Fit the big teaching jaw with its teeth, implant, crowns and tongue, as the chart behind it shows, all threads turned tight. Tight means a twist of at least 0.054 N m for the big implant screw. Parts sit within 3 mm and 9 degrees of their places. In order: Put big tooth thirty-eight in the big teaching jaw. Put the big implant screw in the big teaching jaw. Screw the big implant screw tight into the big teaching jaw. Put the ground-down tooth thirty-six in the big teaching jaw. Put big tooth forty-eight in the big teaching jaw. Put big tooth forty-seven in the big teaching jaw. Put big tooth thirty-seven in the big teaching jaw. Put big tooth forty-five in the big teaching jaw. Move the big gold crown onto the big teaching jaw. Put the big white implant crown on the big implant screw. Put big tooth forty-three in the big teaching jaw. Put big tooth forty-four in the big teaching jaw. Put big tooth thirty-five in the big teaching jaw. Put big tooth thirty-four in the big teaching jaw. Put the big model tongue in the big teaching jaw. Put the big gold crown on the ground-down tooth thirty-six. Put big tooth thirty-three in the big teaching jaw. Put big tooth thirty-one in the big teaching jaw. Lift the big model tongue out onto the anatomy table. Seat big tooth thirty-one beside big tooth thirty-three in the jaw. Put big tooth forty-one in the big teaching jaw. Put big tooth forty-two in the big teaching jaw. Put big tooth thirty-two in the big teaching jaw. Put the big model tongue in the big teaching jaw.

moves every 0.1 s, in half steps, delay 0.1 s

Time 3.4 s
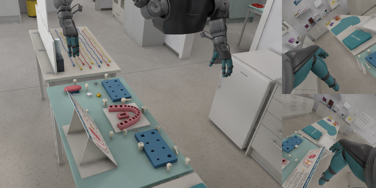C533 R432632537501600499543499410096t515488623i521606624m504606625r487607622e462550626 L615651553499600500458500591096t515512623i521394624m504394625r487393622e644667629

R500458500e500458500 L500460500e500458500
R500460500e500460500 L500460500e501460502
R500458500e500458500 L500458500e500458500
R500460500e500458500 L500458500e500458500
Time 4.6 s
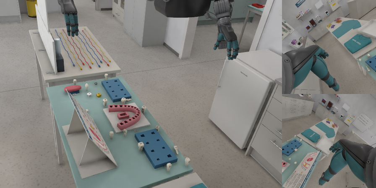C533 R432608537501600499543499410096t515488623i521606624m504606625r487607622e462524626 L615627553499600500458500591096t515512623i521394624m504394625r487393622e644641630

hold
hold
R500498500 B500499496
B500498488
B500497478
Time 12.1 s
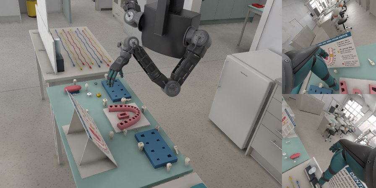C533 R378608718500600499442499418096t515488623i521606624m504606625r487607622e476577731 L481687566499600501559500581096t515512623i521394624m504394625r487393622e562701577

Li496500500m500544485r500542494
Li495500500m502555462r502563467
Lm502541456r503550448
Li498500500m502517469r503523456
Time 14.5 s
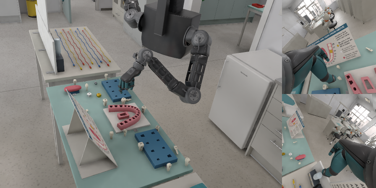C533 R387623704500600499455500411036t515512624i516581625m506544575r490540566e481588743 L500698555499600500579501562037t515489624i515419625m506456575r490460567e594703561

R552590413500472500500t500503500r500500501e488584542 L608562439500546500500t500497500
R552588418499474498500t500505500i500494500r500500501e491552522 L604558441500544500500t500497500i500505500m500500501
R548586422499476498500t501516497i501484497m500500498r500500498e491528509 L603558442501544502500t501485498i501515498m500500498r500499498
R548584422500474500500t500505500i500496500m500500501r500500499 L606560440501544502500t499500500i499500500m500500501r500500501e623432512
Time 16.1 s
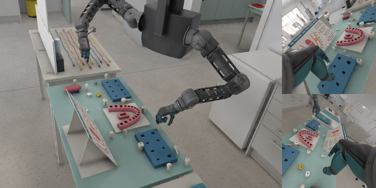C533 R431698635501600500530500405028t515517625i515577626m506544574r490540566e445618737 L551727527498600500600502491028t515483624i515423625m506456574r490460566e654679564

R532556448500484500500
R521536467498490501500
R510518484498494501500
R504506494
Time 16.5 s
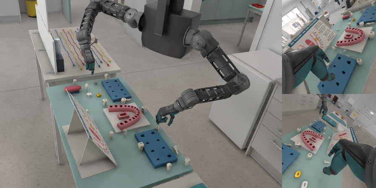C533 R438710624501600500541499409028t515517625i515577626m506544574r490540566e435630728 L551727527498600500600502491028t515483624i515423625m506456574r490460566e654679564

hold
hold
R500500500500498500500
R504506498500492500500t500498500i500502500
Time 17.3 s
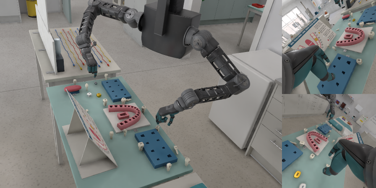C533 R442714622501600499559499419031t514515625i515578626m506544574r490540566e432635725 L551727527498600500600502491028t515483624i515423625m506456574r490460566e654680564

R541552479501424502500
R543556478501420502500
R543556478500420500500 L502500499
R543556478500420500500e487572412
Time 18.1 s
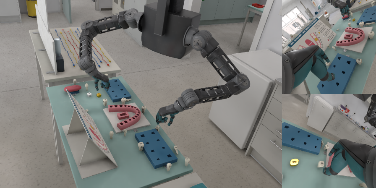C533 R460739613501600499596500527031t514515625i515579626m506544574r490540566e426669687 L551727527498600500600502491028t515483624i515423625m506456574r490460566e655680564

R531540486501442502500
R522530491499458503500
R514518493498474501500
R505508497500488500500
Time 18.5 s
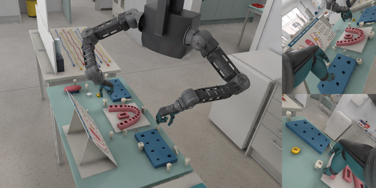C533 R465745610500600499583501555031t514515625i515579626m506544574r490540566e428674678 L551727527498600500600502491028t515483624i515423625m506456574r490460566e655680564

R502502499
hold
hold
R498508505
R494518510500502500500t501501500i500499500
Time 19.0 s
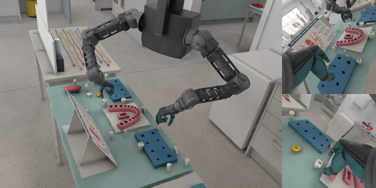C533 R466746610500600499581500558031t514515625i515579626m506544574r490540566e429675676 L551727527498600500600502491028t515483624i515423625m506456574r490460566e655680564

R492530515502504499500t501506499i501495499m500500499r500500499
R492540515501506497500t500503500i500496500m500499500r500500501
R495544512t500504500i500496500m500500499r500500499
R496542506t500499500i500501500m500500501r500500501
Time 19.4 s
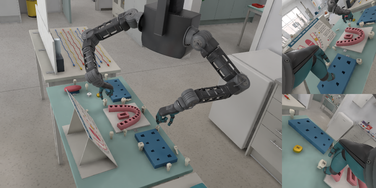C533 R464752613501600500583499556025t515519624i516575625m506544574r490540566e429676678 L551727527498600500600502491028t515483624i515423625m506456574r490460566e655680564

R499532503t500499500i499500500
R500520500t500499500m500500501
R500510500
hold
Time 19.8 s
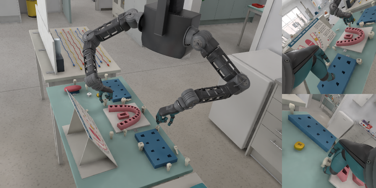C533 R464759613501600499583499556026t515519624i515575625m506543575r490540567e431678677 L551727527498600500600502491028t515483624i515423625m506456574r490460566e655680564

hold
Rt500505500i500495500
hold
Rt500505500i501495500
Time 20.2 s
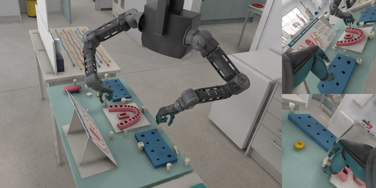C533 R464759614501600499583499556022t515521624i515573625m506543574r490540567e431678677 L551727527498600500600502491028t515483624i515423625m506456574r490460566e655680564

Rt500504500i500495500
Rt500504500i500495500
Rt500504500i500495500
Rt500504500i500494500
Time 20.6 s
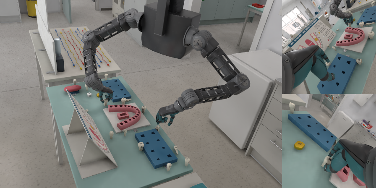C533 R464759614501600499583499556014t515526624i515567626m506543574r490540567e431678677 L551727527498600500600502491028t515483624i515423625m506456574r490460566e655680564

Rt500501499i500497499r500500499
Rt500506498i501494498m500500498r500500498
Rt501511497i502490497m500500497r500500497
Rt501512497i502490497m500500497r500500497
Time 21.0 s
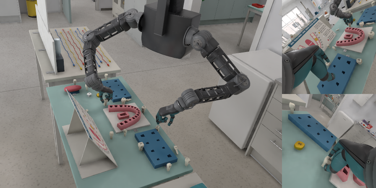C533 R464759614501600499583499556013t515526624i515565625m506543574r490540565e431678677 L551727527498600500600502491028t515483624i515423625m506456574r490460566e655680564

Rm500500497r500500497
Rm500500497r500500497
Rm500500497r500500497
Rm500500497r500500497
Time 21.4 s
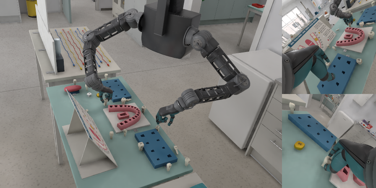C533 R464759614501600499583499556012t515527624i516565625m506544569r490540561e431678677 L551727527498600500600502491028t515483624i515423625m506456574r490460566e655680564

R500498500
R500490500m500500497r500501497
R500476500
R499452498m500500497
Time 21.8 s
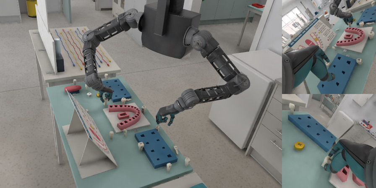C533 R464758614501600500583499555012t515527624i516565625m506544566r490541558e431678678 L551727527498600500600502491028t515483624i515423625m506456574r490460566e655680564

R499430498500502500500r500501499
R500422496500508500500
R504426494500520500500m500501499r500501499
R507444487500538500500
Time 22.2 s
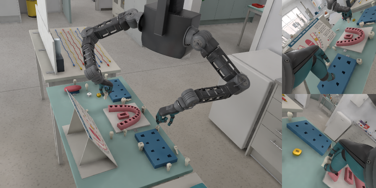C533 R464742613501600499587500550012t515527624i516565625m506544564r490542556e427672681 L551727527498600500600502491028t515483624i515423625m506456574r490460566e655680564

R512462483500556500500
R515482481502570499500
R516494478501578497500
R517500476499580498500
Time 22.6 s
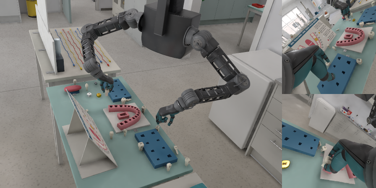C533 R467737609500600500599500511013t515527624i516565625m506545563r490542556e427670687 L551727527498600500600502491028t515483624i515423625m506456574r490460566e655680564

R516500474500582500500
R516500474500584500500
R516500474497588499500t502511498r500501500e500478540
R517500476497586499500e502484535
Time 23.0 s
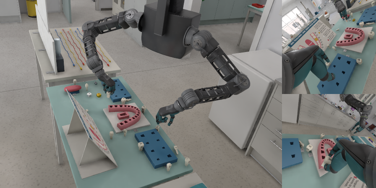C533 R470737603501600500584500445013t515527624i516565625m506545563r490543556e427666698 L551727527498600500600502491028t515483624i515423625m506456574r490460566e655680564

R517500476497578499500e513510529
R515500481497558499500e518524522
R510502488498536501500e516524514
R507502492500524500500e519530511
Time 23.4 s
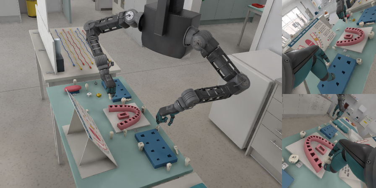C533 R473737600501600499553499415013t516527624i516565625m506545563r490543556e430669702 L551727527498600500600502491028t515483624i515423625m506456574r490460566e655679564

R507502492500520500500e539558519
R507502492500520500500e563586527
R506504495500522500500e581596528
R504506494501524502500e590592522
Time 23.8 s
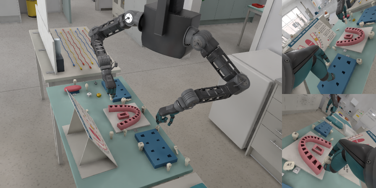C533 R475737598502600499539498408013t516527624i516565625m506545563r490543556e441685707 L551727527498600500600502491028t515483624i515423625m506456574r490460566e655680564

R503516492499528503500e604592515
R504526491501528502500e615586509
R504536496501520502500e597564505
R503536496e568538502
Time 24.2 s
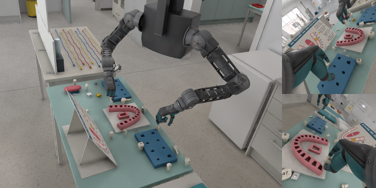C533 R475742597501600499521499402013t516527624i516565625m506545563r490543556e463702710 L552727527498600500600502491028t515483624i515423625m506456574r490460566e655679564

R499530498e543522501
R500518500500500500500e530514501
hold
hold
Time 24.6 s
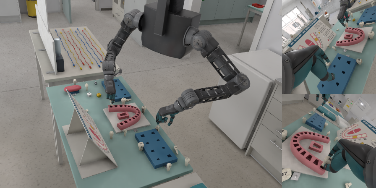C533 R475747597501600499520499402013t516527624i516565625m506545563r490543556e469705710 L551727527498600500600502491028t515483624i515423625m506456574r490460566e655680564

hold
hold
R500500500
R496502502498500501500e509502504
R492504502496500500500e517504507
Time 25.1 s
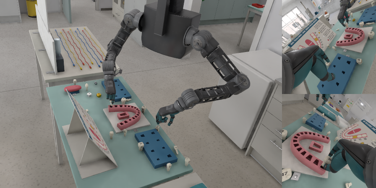C533 R475747597501600499520499402013t516527624i516565625m506545563r490543556e470705710 L551727527498600500600502491028t515483624i515423625m506456574r490460566e655680564

R495506503e522506504
R498510501e522508500
R502512499e523510497
R500512500e523510497
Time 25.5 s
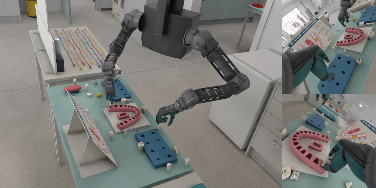C533 R474749597501600497521497402013t516527624i516565625m506545563r490543556e475707711 L551727527498600500600502491028t515483624i515423625m506456574r490460566e655679564

R500510500e523510497
R500510500e522508495
R500510500
R500510500
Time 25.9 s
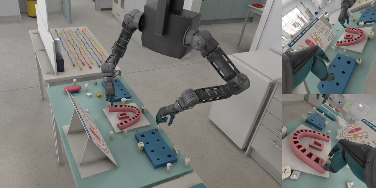C533 R474751597501600497520497402013t516527624i516565625m506545563r490543556e478708710 L551727527498600500600502491028t515483624i515423625m506456574r490460566e655680564

R500512500
R500512500
R500512500
R500510500
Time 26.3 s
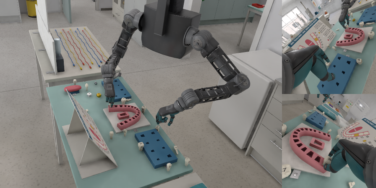C533 R474753597501600497520497402013t516527624i516565625m506545563r490543556e479709710 L551727527498600500600502491028t515483624i515423625m506456574r490460566e655679564

R500510500
R500512500
R502512499
R502510499
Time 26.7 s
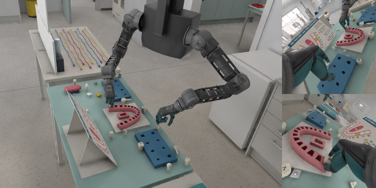C533 R474755597501600497520497402013t516527624i516565625m506545563r490543556e480709710 L551727527498600500600502491028t515483624i515423625m506456574r490460566e655679564

R500500500
hold
hold
R500500500
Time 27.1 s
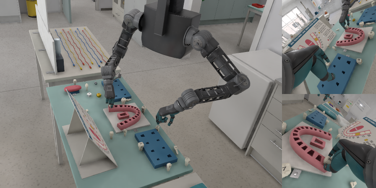C533 R474755597501600498520497402013t516527624i516565625m506545563r490543556e480709710 L551727527498600500600502491028t515483624i515423625m506456574r490460566e655680564

hold
hold
Rt500507499i500494499
Rt500502500i500498500
Rt500498500i500501500
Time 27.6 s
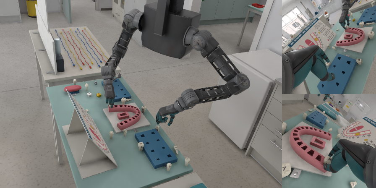C533 R474755597501600497520497402013t516527624i516565625m506545563r490543556e480709710 L551727527498600500600502491028t515483624i515423625m506456574r490460566e655679564

Rt500497500i500503500
Rt500494500i500506500m500500501r500499501
Ri500506500m500499505r500498505
Rm500500506r500499505
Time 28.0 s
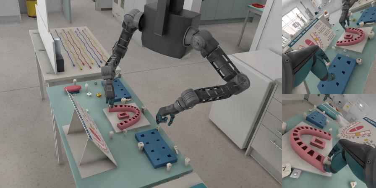C533 R474755597501600497520497402018t516523625i516569625m506545563r490543556e480709710 L551727527498600500600502491028t515483624i515423625m506456574r490460566e655679564

Rt499499500m500500506r500499505
R500496500m500500506r500499505
R500486500r500499504
R501472502m500500503r500499503
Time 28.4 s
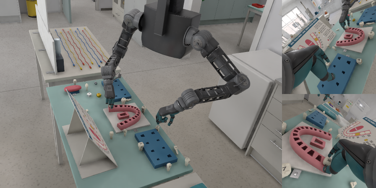C533 R474755597501600497520497402023t515520625i516573625m506544571r490541563e480709710 L551727527498600500600502491028t515483624i515423625m506456574r490460566e655679564

R496456506500496500500i499500500
R491450518501488497500t500501500i499499500m500500501r500500501
R479454542504472494500
R467466568508454489500
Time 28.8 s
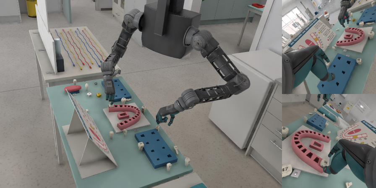C533 R473747599502600497524497403023t515520625i515573625m506544574r490540566e477707711 L551727527498600500600502491028t515483624i515423625m506456574r490460566e655679564

R456486590511440486500
R449504604512430483500
R446514615516422483500
R444514620519418484500
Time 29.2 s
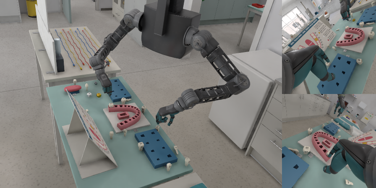C533 R465743616509599506561499420022t515521625i515573625m506544574r490540566e460696718 L551727527498600500600502491028t515483624i515423625m506456574r490460566e655679564

R445514617520420486500e445456494
R447514616520422490500e455464491
R448516618521420494500e455460491
R449516617523420497500e444440490
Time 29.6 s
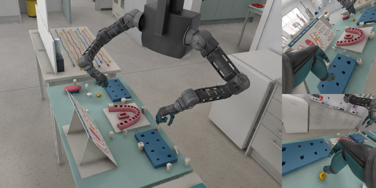C533 R453746645508596526596500474022t515521625i515573625m506544574r490540566e446683718 L551727527498600500600502491028t515483624i515423625m506456574r490460566e655680564

R455514606521428498500e445432492
R462512589518442500500
R474508564514458502500
R487506540510472502500
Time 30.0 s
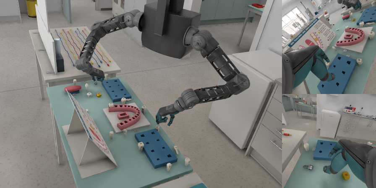C533 R443749666492592539598500521022t515521625i515573625m506544574r490540566e438673718 L551727527498600500600502491028t515483624i515423625m506456574r490460566e655679564

R493502517
hold
hold
hold
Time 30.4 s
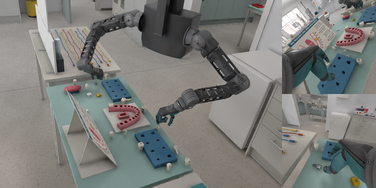C533 R442749669488590541596499529022t515521625i515573625m506544574r490540566e438672718 L551727527498600500600502491028t515483624i515423625m506456574r490460566e655679564

hold
R501512506500498500500
R499526512500496500500
R499544521500494500500
R497556526500492500500t500502500i500499500
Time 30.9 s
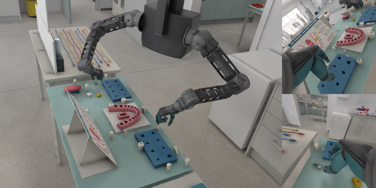C533 R441752670488590541595499530022t515521625i515573625m506544574r490540566e439673718 L551727527498600500600502491028t515483624i515423625m506456574r490460566e655679564

R497558529500492500500t500506499i501495499m500500499r500500499
R495552525500494500500t500501500i500499500m500500501r500499500
R496538518t500504499i500496499m500500499r500500499
R496522509t500499500i500501500m500500501r500500501
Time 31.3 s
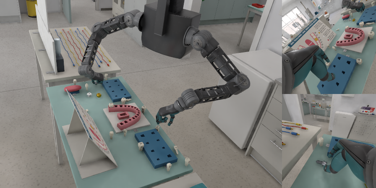C533 R441764676486590540594499535017t515525624i515570625m506544574r490540565e441676718 L551727527498600500600502491028t515483624i515423625m506456574r490460566e655679564

R500510504t500499500
Ri500502501
R501502502i499502501
Rt500504500i499498501
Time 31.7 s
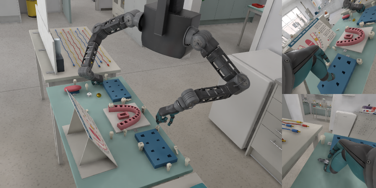C533 R440766677486590540594499535017t515524624i515569625m506543574r490540566e441677718 L551727527498600500600502491028t515483624i515423625m506456574r490460566e655679564

Ri500496500
Ri500494500
Rt499504500i500493500
Ri500494500
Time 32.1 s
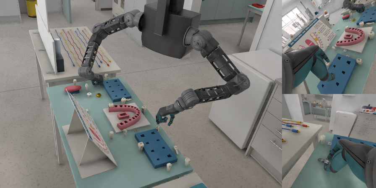C533 R440767677485590540593499535012t516527624i515565626m506543575r490540566e441677718 L551727527498600500600502491028t515483624i515423625m506456574r490460566e655679564

Rt500504500i501493500
Rt500504500i501493500
Rt500504500i501494500
Rt500502499i501496498
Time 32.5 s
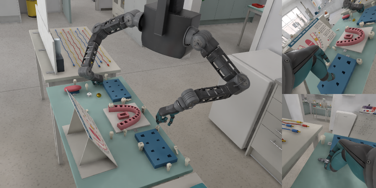C533 R440766677485590540593499535006t516530625i516559627m506544575r490540566e441677718 L551727527498600500600502491028t515483624i515423625m506456574r490460566e655679564

Rt500506498i501492497m500500498r500500498
Rt500511497i501489496m500500497r500500497
Rt500512497m500500497r500500497
Ri502489496m500500497r500500497
